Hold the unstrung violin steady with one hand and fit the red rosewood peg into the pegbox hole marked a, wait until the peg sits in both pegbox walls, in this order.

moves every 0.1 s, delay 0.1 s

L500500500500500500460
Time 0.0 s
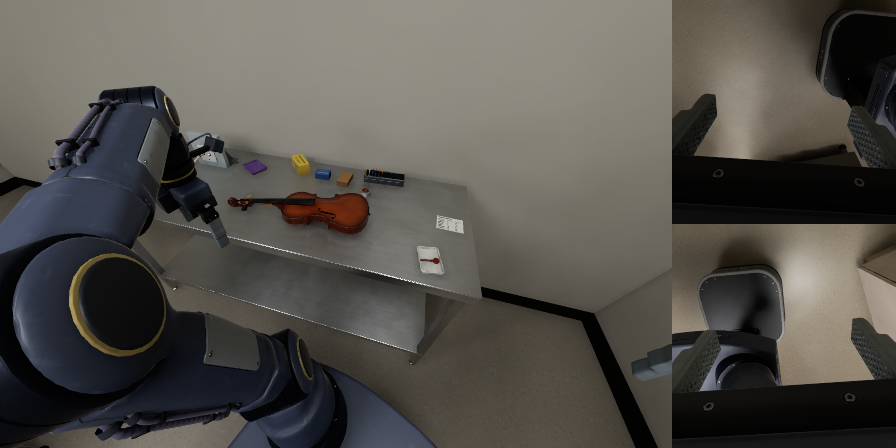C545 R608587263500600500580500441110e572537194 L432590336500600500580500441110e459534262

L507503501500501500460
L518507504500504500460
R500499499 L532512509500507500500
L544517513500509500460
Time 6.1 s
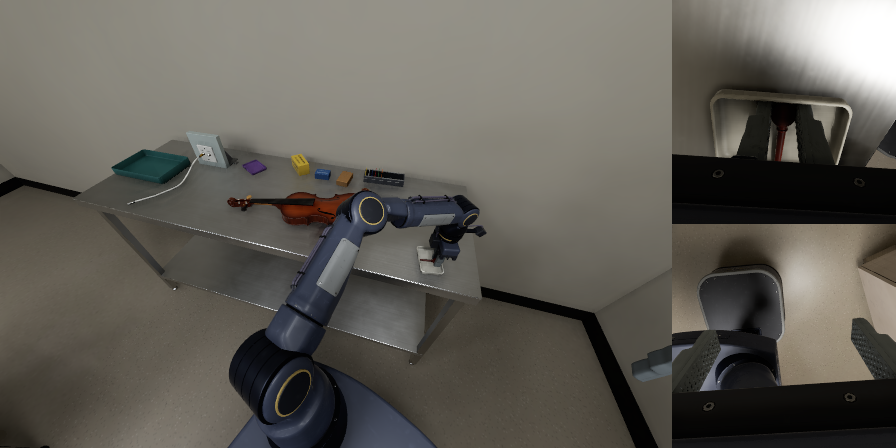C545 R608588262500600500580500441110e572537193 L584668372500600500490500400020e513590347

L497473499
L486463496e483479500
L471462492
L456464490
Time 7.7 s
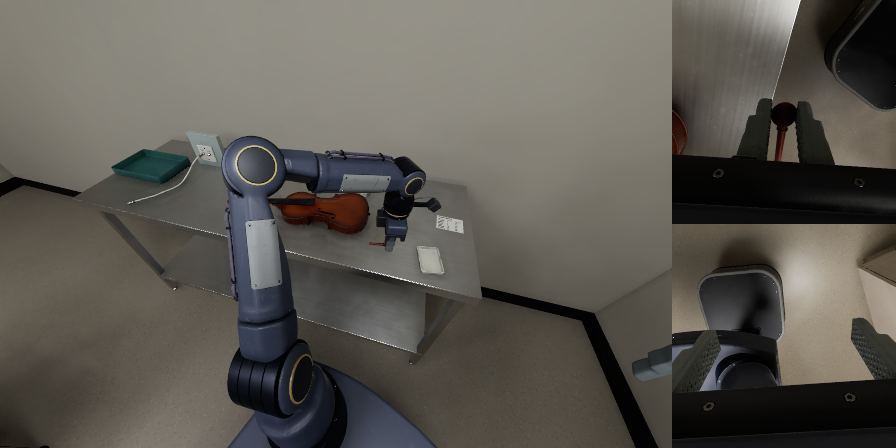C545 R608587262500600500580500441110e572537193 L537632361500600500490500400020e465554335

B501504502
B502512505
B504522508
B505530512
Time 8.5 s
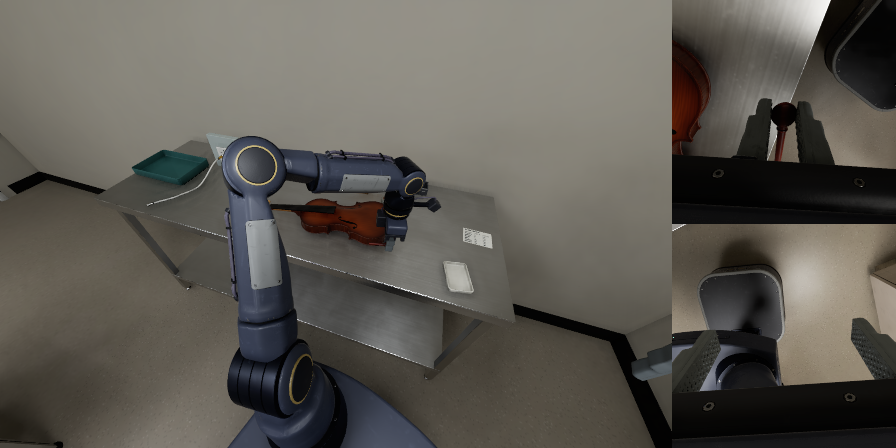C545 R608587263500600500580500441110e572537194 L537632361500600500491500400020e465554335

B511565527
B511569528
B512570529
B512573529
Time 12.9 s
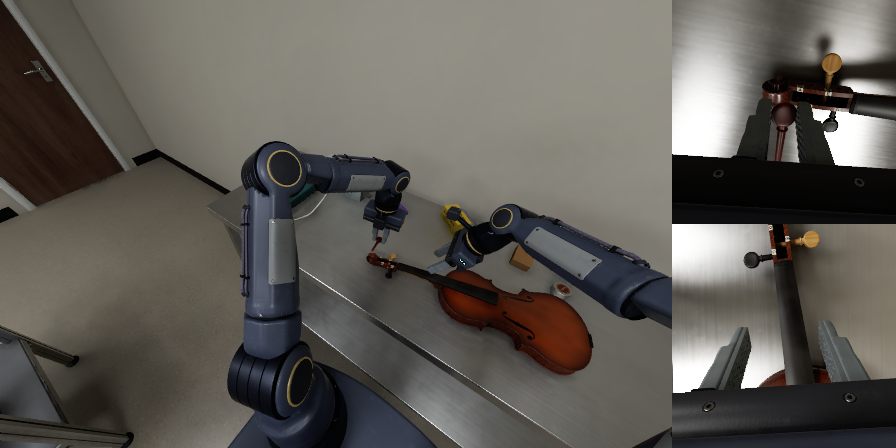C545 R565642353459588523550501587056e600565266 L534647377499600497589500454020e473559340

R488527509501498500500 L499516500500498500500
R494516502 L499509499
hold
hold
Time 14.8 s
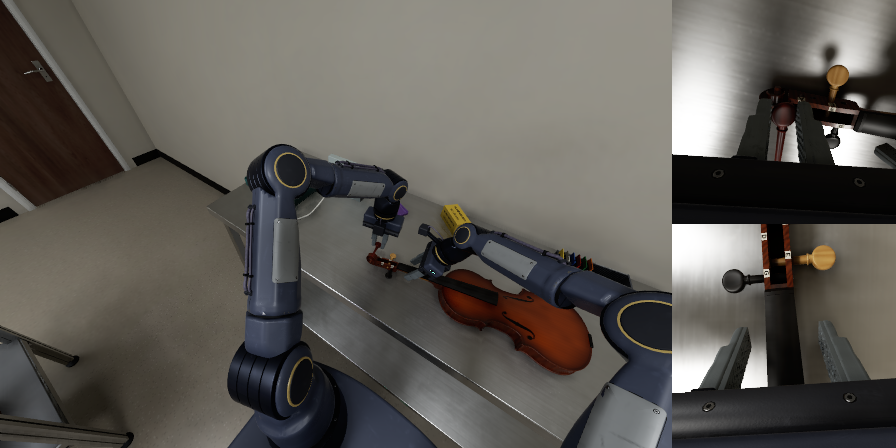C545 R556661359458588522548501588056e597576277 L534651377499600497589500455020e473560341

hold
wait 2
R500499499500500500460
R500499499500500500460
R500499499500500500460
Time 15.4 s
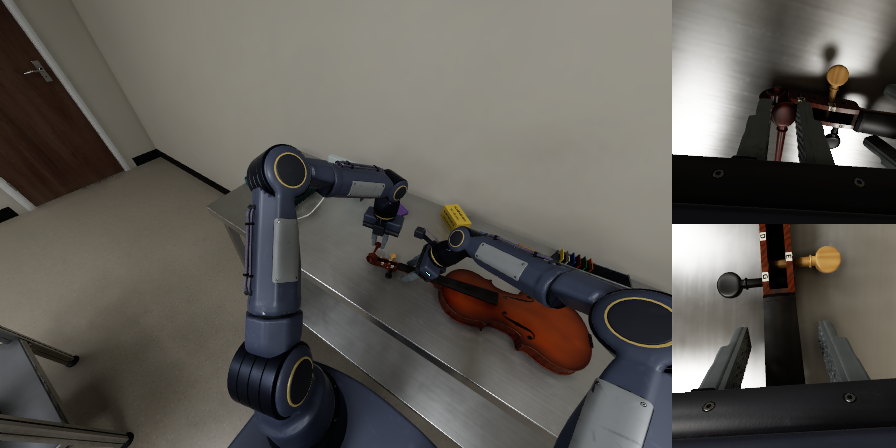C545 R555663359458588522548501588056e597576278 L534651377499600497589500455020e473560341

hold
R500499499500500500460
R500499499500500500468
hold
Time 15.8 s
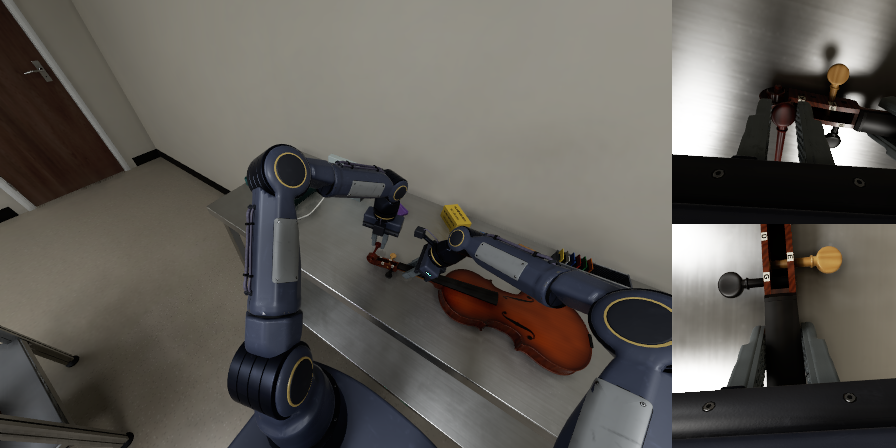C545 R555663359458588522548501588027e597576278 L534651377499600497589500455020e473560341

hold
R500500499
R500501499
R500503499
R500504499
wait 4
L509502508
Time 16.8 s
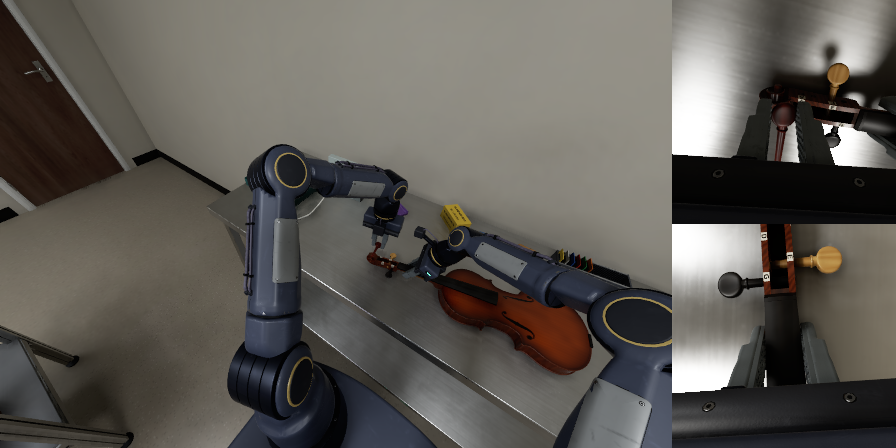C545 R556663359458588522548501588027e597577278 L534651377499600497589500455020e474561341

L519506517
L527510524499501501500
L527513525
L520519517
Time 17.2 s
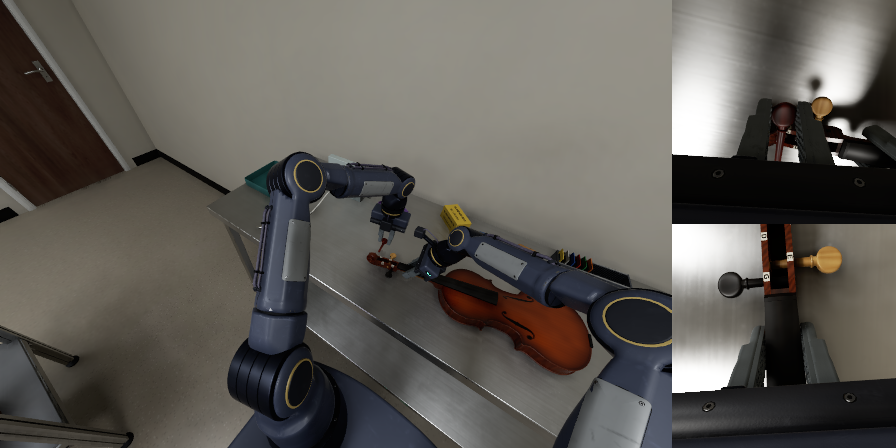C545 R556663359458588522548501588027e597577278 L543655386498600496589500455020e484570347

L509524507
L502523500
L498518495
L496510492
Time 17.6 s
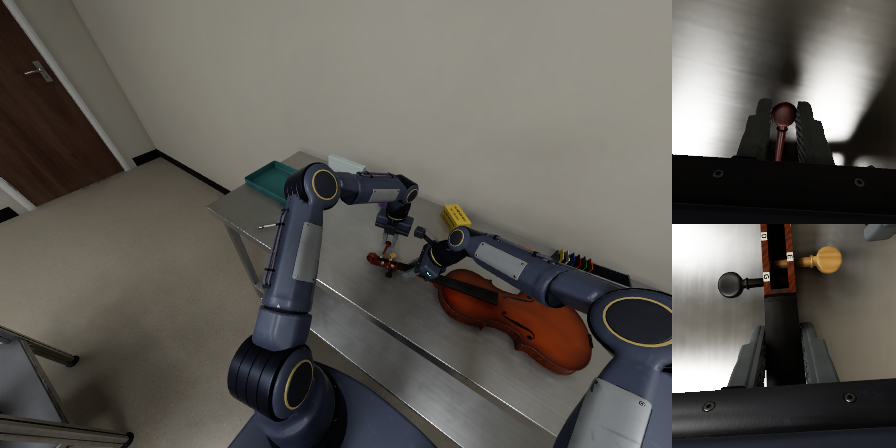C545 R556663359458588522548501588027e597577278 L545665387498600496589500455020e487574350

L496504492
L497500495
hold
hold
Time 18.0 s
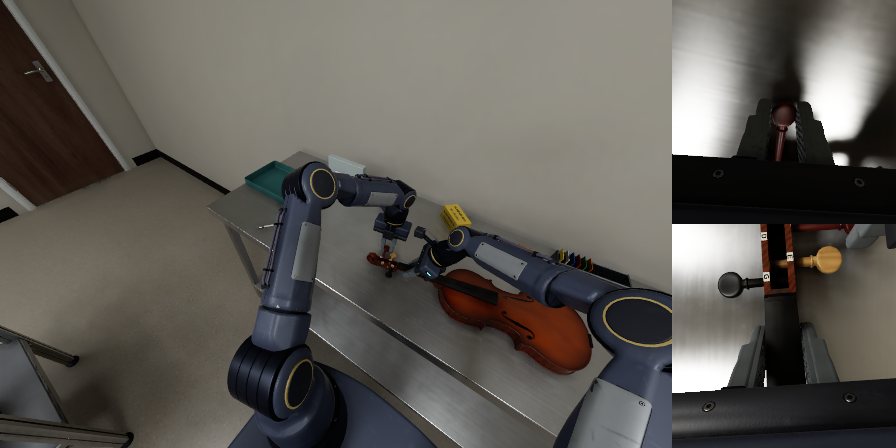C545 R556663359458588522548501588027e597577278 L544666385498600496589500454020e486573349

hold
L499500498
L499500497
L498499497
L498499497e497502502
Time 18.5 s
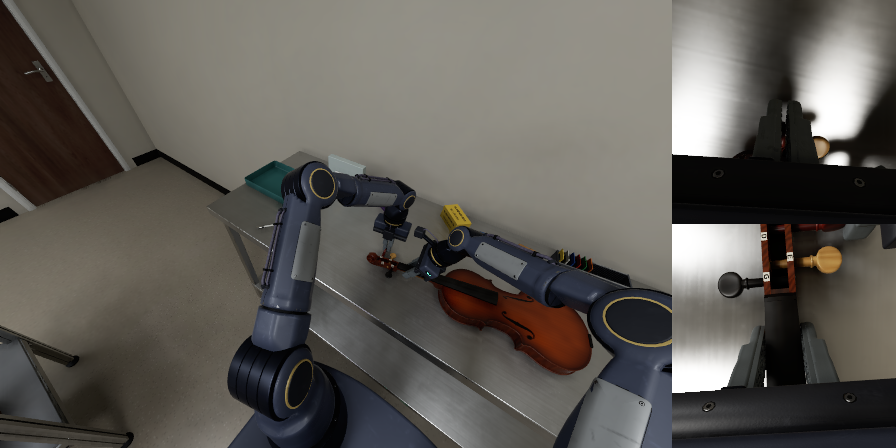C545 R555663359458588522548501588027e597576278 L544666385498600497589500454000e485573349

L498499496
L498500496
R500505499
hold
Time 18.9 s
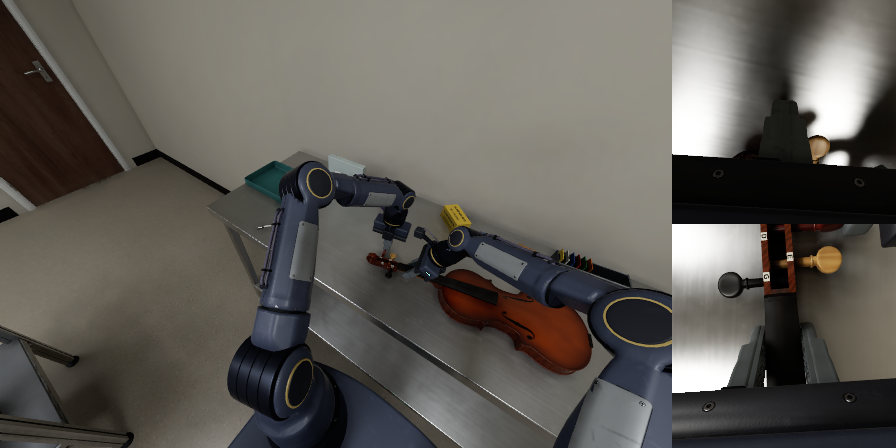C545 R555663359458588522548501588027e597577278 L544666385498600497589500455000e484573349

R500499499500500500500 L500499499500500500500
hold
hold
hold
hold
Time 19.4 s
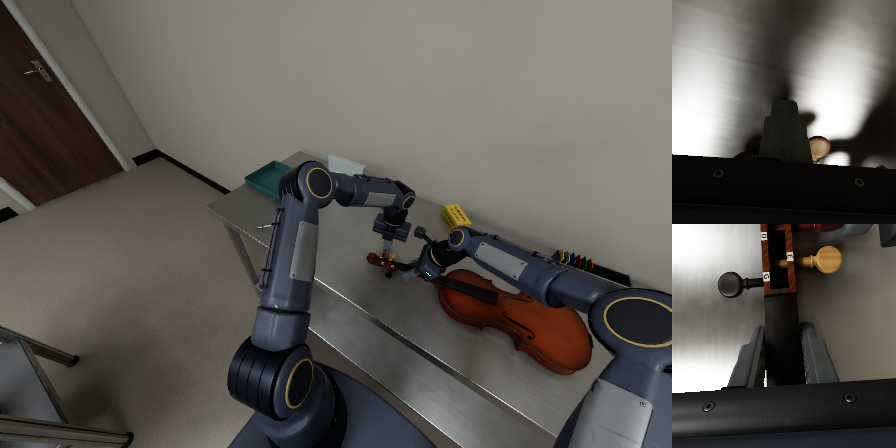C545 R555663359458588522548501588027e597576278 L544666385498600497589500455000e484573349

L500499499500500500516
hold
hold
hold
hold
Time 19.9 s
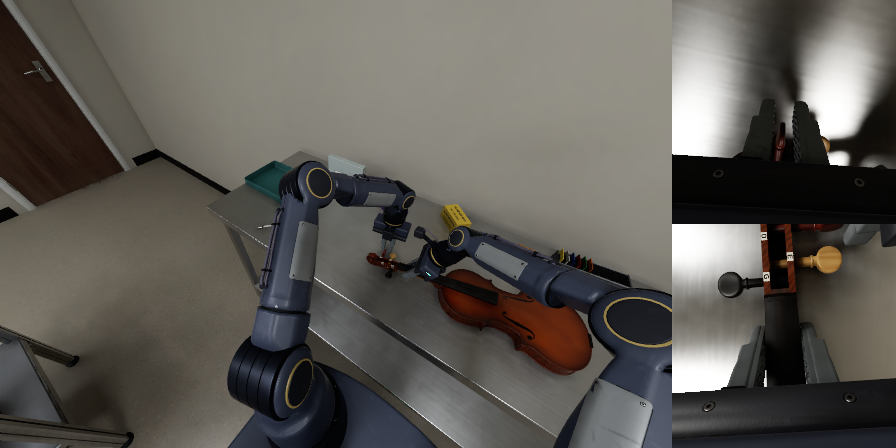C545 R555663359458588522548501588027e597576278 L544666385498600497589500455016e484573349

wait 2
R500500499 L499500497
R500502499 L497500494501501500500
R500503499 L496499493501502499500
R500504499 L496499492501502499500
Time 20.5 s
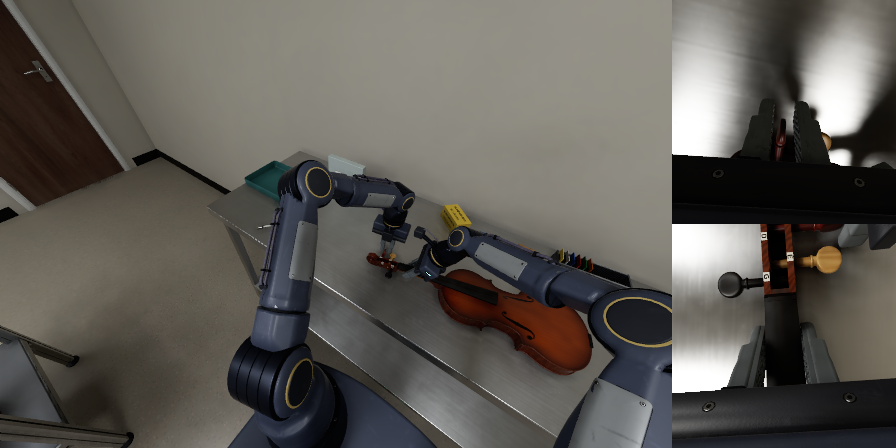C545 R555663359458588522548501588027e597576278 L543666383499600498588500453016e483572349

L497500492501501500500
L497500493501501500500
L498499495501501499500
hold
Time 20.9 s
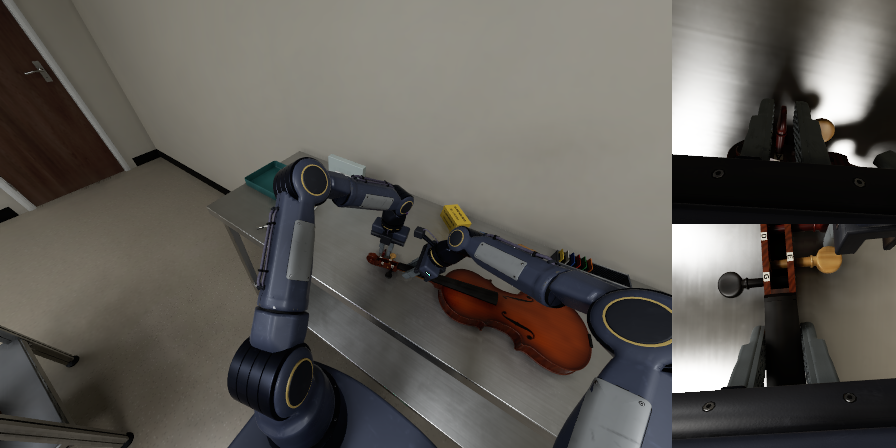C545 R555663359458588522548501588027e597577278 L542666381500600499588500452016e482570348

hold
L500500499
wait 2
L500499499500500500484
hold
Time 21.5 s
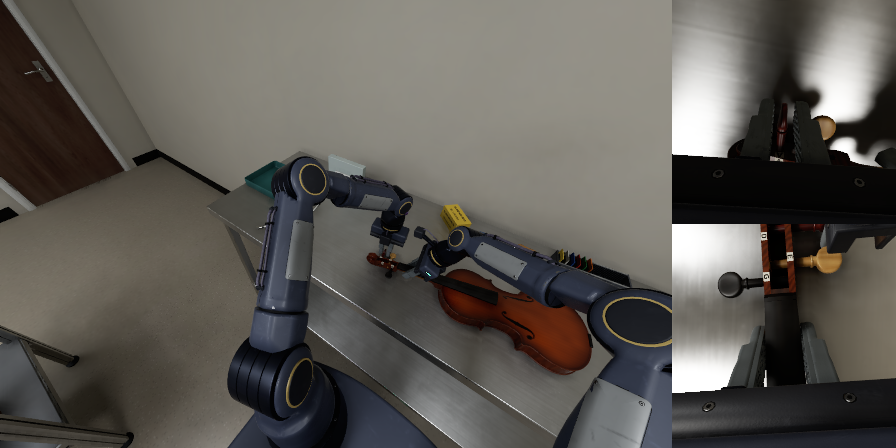C545 R555663359458588522548501588027e597577278 L542666381500600499588500452016e481570348

hold
hold
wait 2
L499499497500500499500
L498499495499500497500
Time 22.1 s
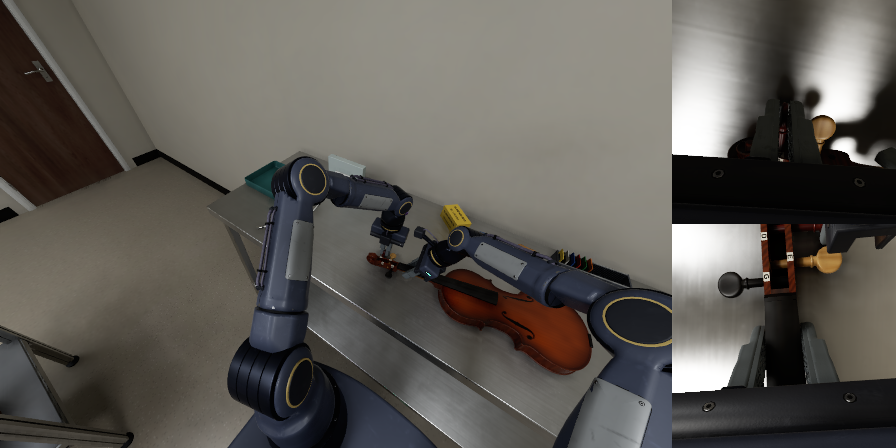C545 R555663359458588522548501588027e597577278 L542666381500600499588500452007e481570348

L498500494496500493500
L498500495493500489500
L499500495490500484500
L499499495488500481500
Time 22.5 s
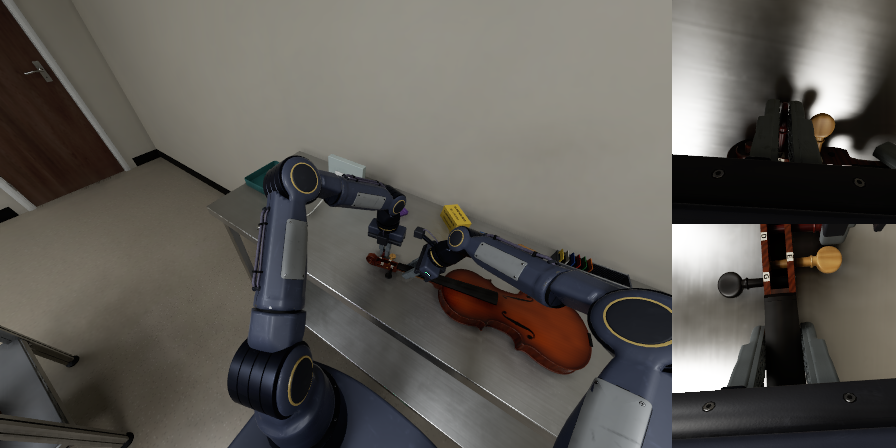C545 R555663359458588521547501588027e597577278 L541666380512599494587486452007e473571349

L499499495487500480500
L500499496488501480500
L500498496491501485500
L499499496495500492500
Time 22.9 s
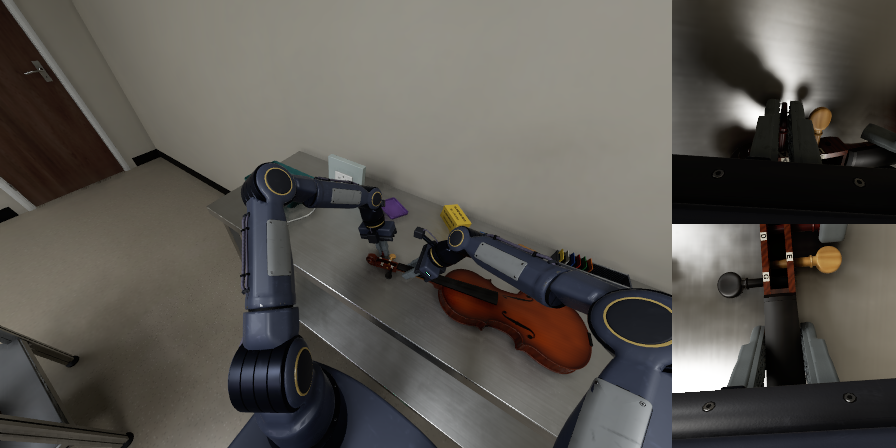C545 R555663359458588521547501588027e597577278 L542666379539590478579456457007e460579352

L499499496502500504500
L498500496507501515500e524483495
R501504500 L499500496510501521500e535479492
L498499497511500523500e539480491
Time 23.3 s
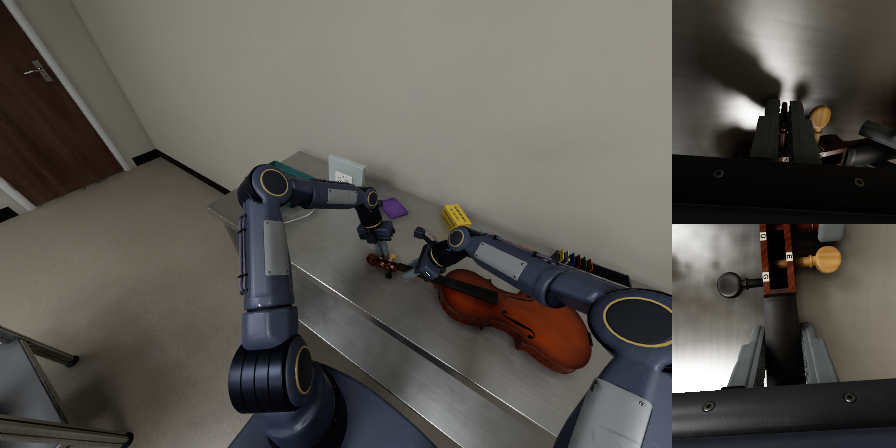C545 R555663359458588521547501588027e597577278 L541666379531594483582465455007e467574351

L498499497512500522500
L498499497511500520500
L499499497508500516500
L499499497506500512500
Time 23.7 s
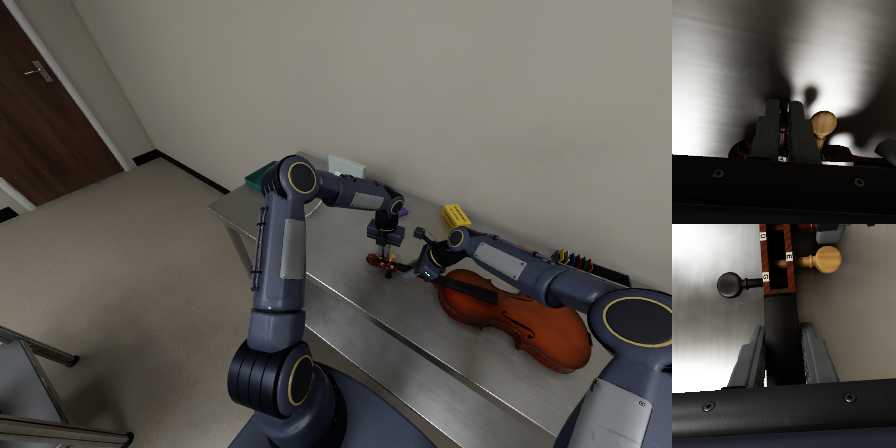C545 R555663359458588521547501588027e597576278 L541666379502600499588498452007e481568347

L499498497503500507500
hold
hold
L499499496498500498500
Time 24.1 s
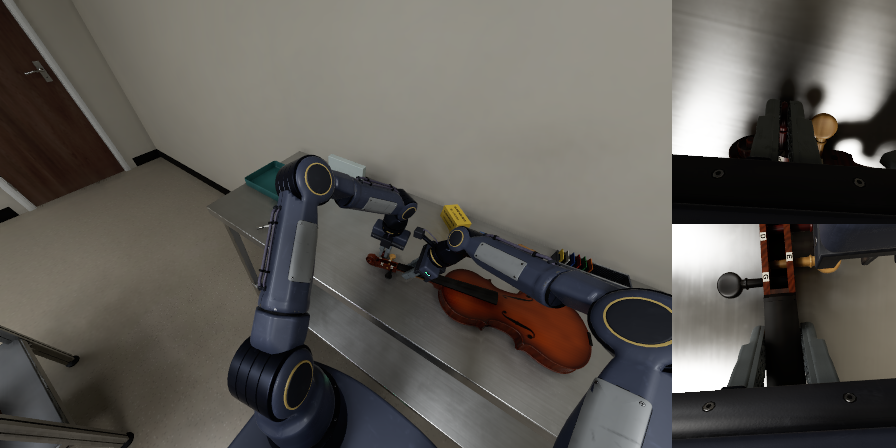C545 R555663359458588521547501588027e597576278 L540666379494600503587507452007e484568346

L498499496497500494500
L498499495494500489500
L499500495491500485500
L499500495489500483500
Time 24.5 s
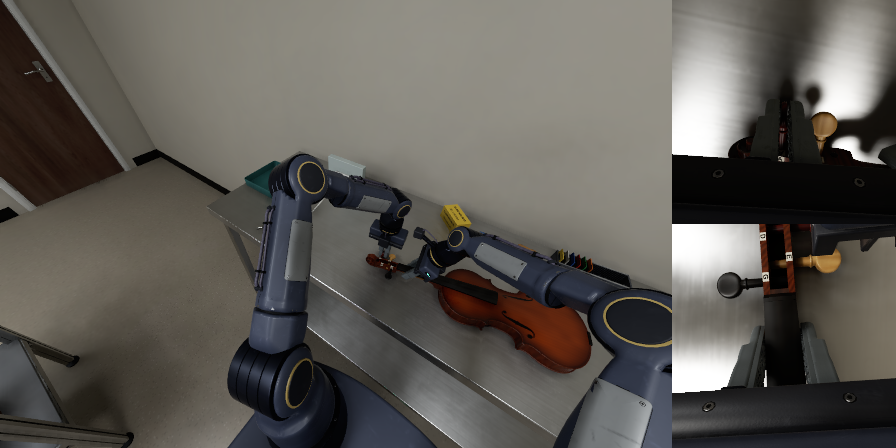C545 R555663359458588521547501588027e597577278 L540666379508600497587491452007e476569347

L500500495488500481500e463518511
L500500495487500479500
L500499495487500479500
L499499496490500484500
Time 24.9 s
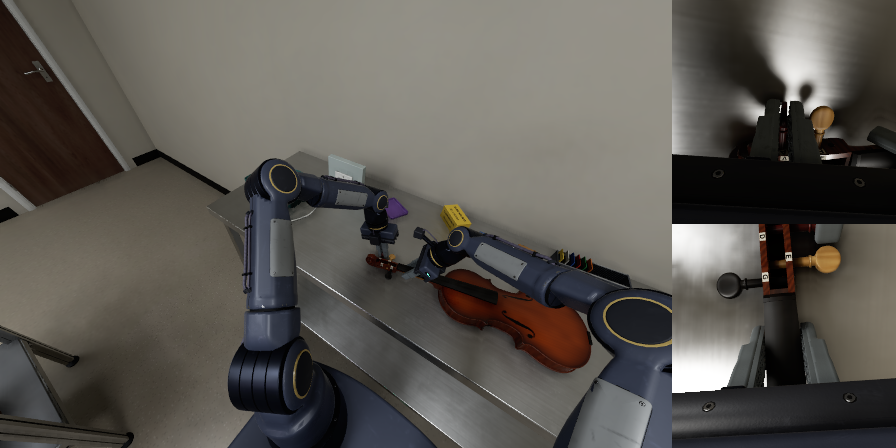C545 R555663359458588521547501588027e597577278 L541666378533593483582463456007e461577351

L499499496494501490500
L499500496501501503500
L498500496507501515500
L498500496510501521500
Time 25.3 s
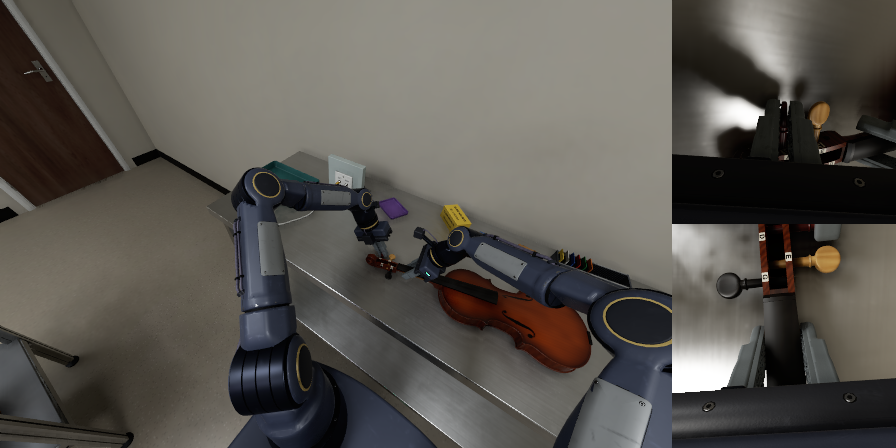C545 R555663359458588521547501588027e597577278 L541666378539590480579456457007e462576351

L498500496511500522500
L497500496511500522500
L497499496511500521500
L498499496507500514500
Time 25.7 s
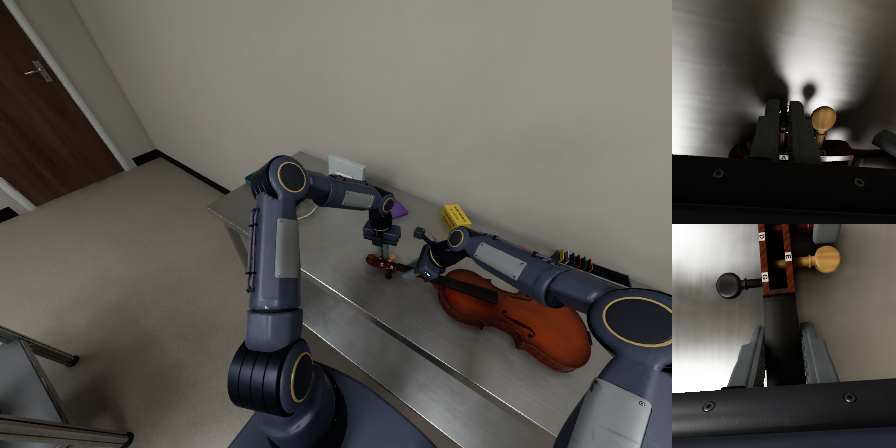C545 R555663359458588521547501588027e597577278 L540666378510599495587489452007e477568347

L499499496501500504500
L499500496494500493500e484508506
L500500496490500485500
L500499495488500480500
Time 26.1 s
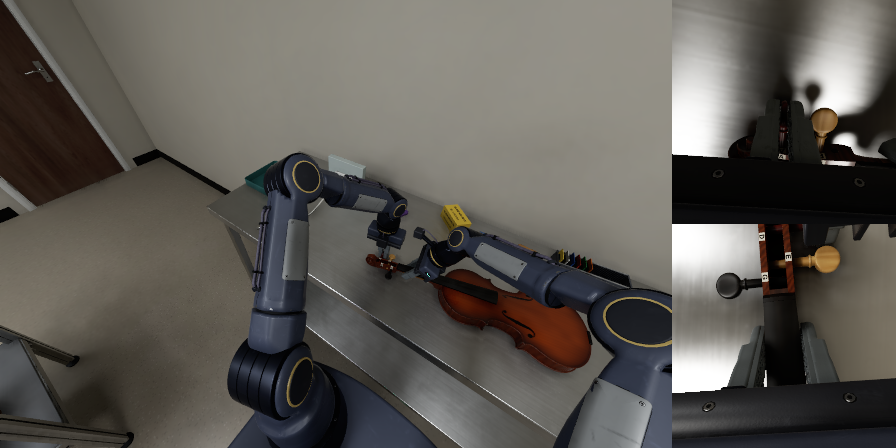C545 R555663359458588521547501588027e597577278 L540666378510599495587489452007e473569348

L500499495488500479500
L500499495487500479500
L500499496488500480500
L500499496494500490500
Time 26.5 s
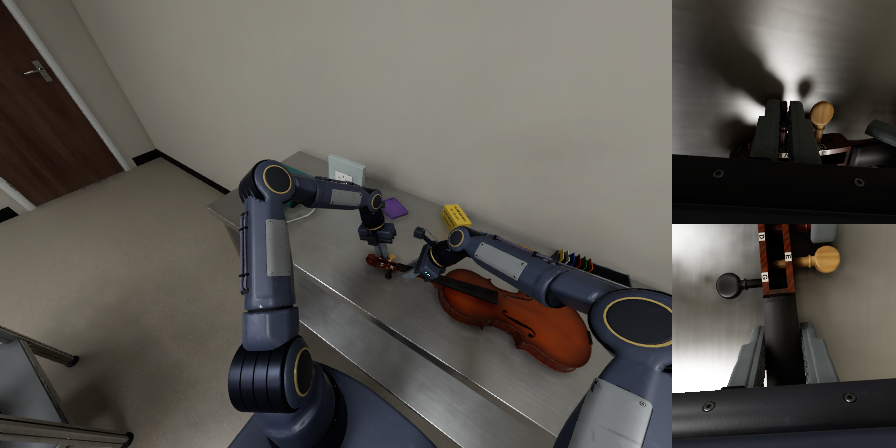C545 R555663359458588521547501588027e597577278 L541666378538590480579457457007e459578351

L499500497501501502500
L499500497506501514500
L499500497509501519500
L499500497511500521500
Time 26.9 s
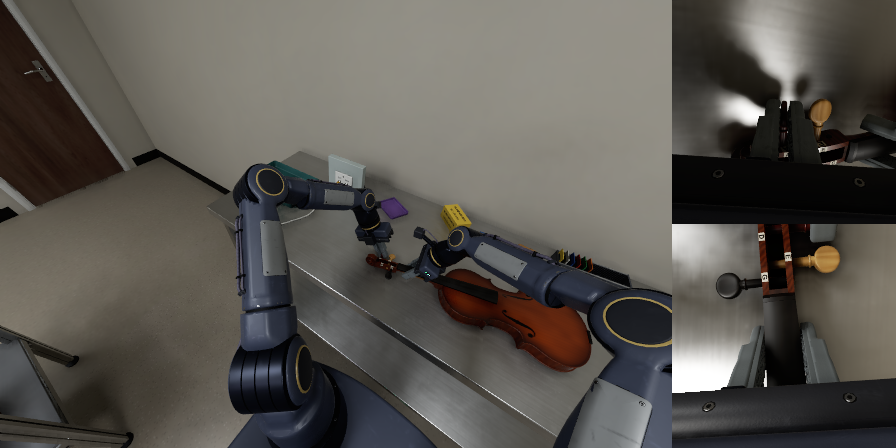C545 R555663359458588521547501588027e597577278 L540666378533593483582463456007e465573350

L498500497510500519500e533485492
L498499497508500516500
L499499497506500512500
L499499497503500507500
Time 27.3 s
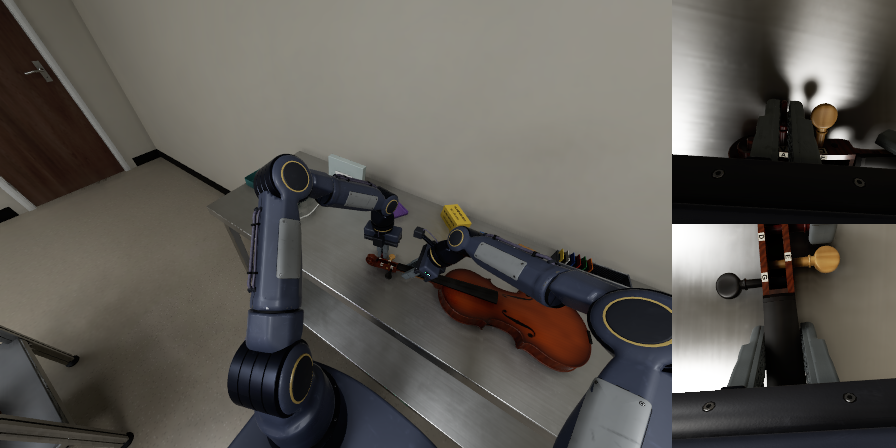C545 R555663359458588521547501588027e597576278 L540666378509600496587490452007e477568347

L500499497501500503500
L500499499
L501499500
L502499502499500500500
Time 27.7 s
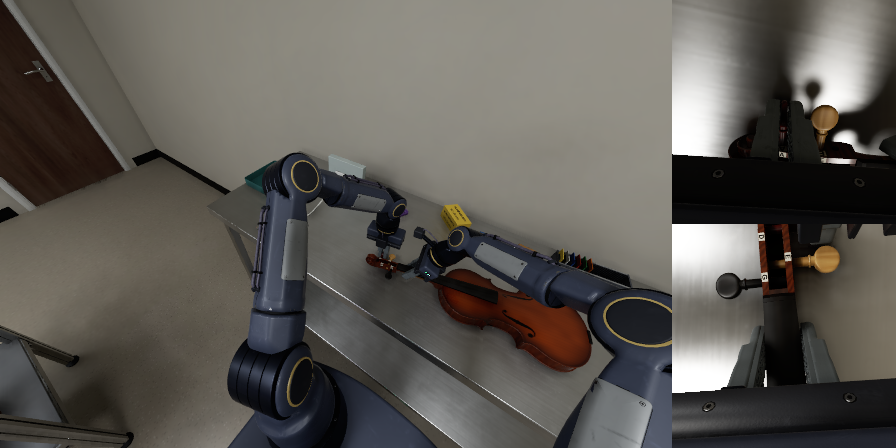C545 R555663359458588521547501588027e597577278 L540666378504600498588495452007e478568347

L503499503
hold
hold
hold
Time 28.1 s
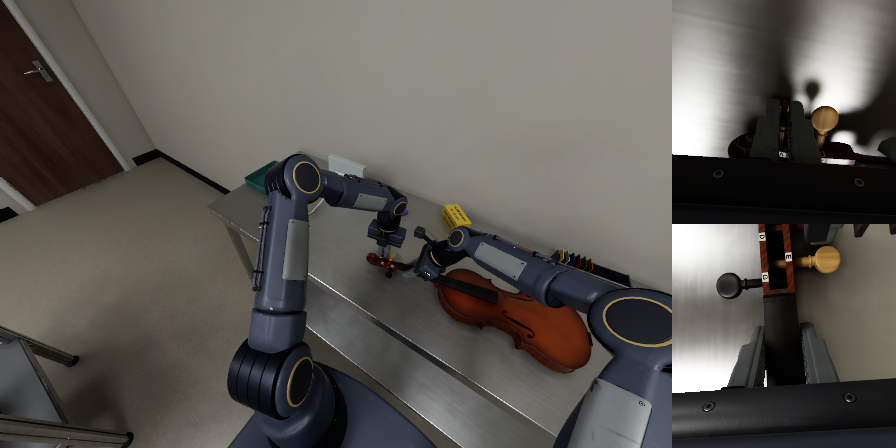C545 R555663359459588522548500588027e597576278 L541666379504600497587495452007e479568347

L501499500500500500515
L501499500500500500507
hold
hold
hold
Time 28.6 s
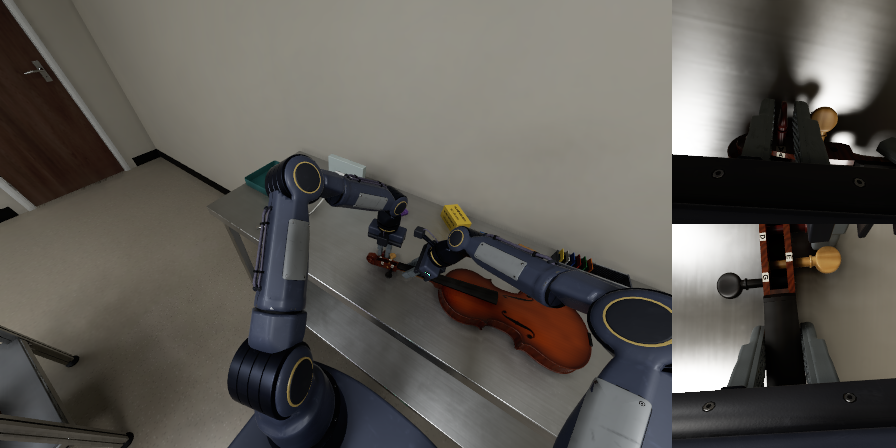C545 R555663359459588522548500588027e597576278 L541666379504600497587495452022e479569347

hold
hold
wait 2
L499500498
L498490498
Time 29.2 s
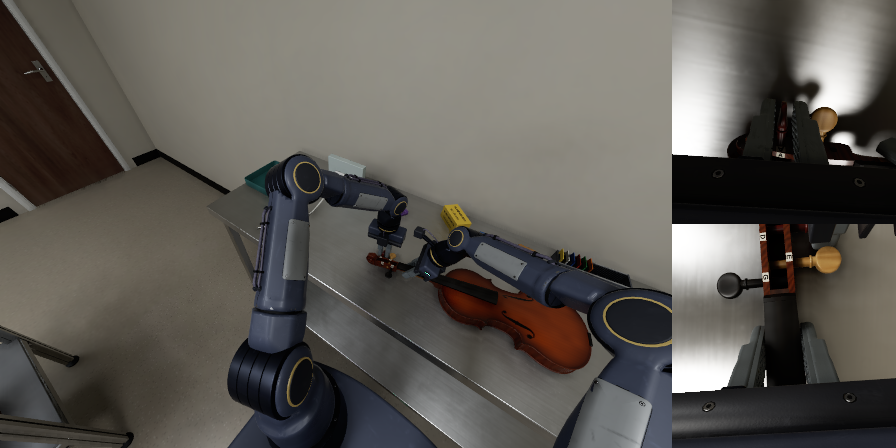C545 R555663359459588523548500588027e597576278 L541666379505600497587495452014e479568347

L497472497
R500503498 L497458497
R501500498 L497456495
R501499498 L497461495e491486490
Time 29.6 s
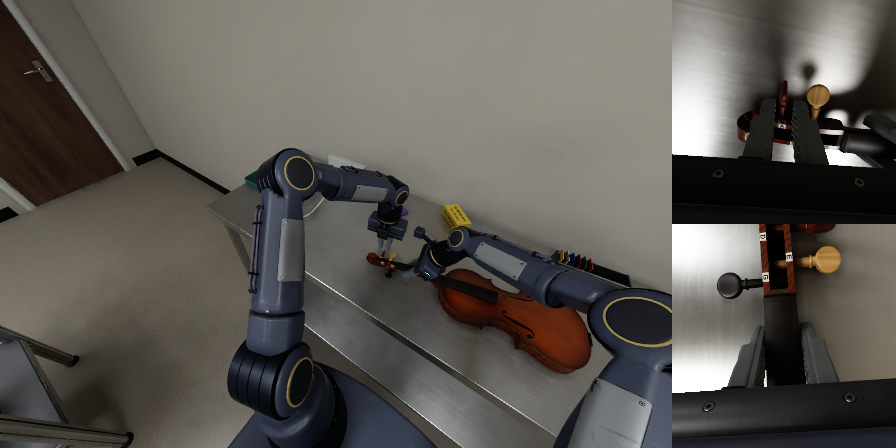C545 R555663359458588522548500588027e597576278 L539652378505600497587495452014e475562342

L498470495
L498481497
L500491498
hold
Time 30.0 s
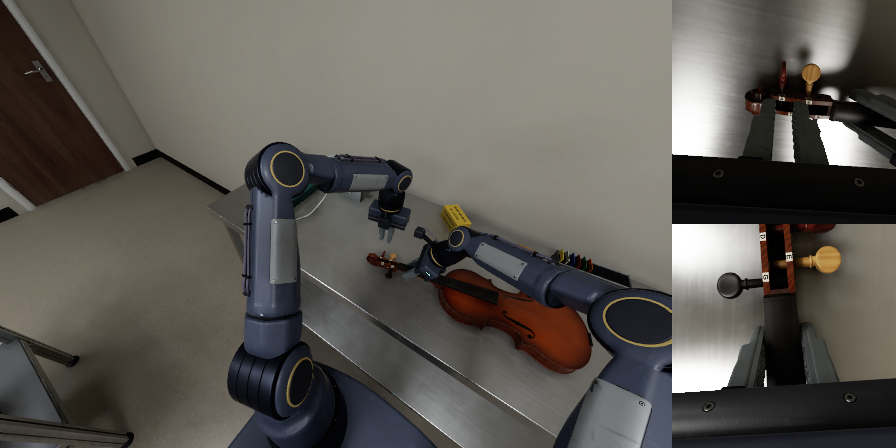C545 R555663359458588522548501588027e597577278 L539644377505600497587495452014e473559339

hold
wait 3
R501499498 L500500498
hold
hold
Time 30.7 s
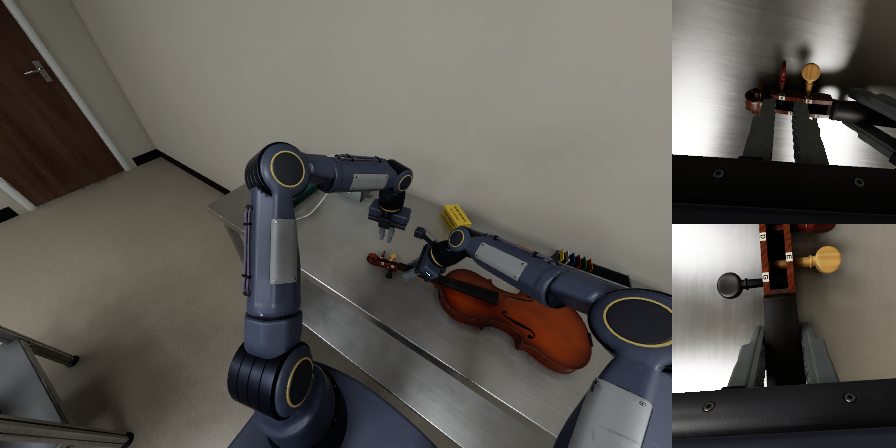C545 R556663359458588522548501588027e597577278 L539644377504600497587495452014e473559339

hold
R500500498500500500523
hold
hold
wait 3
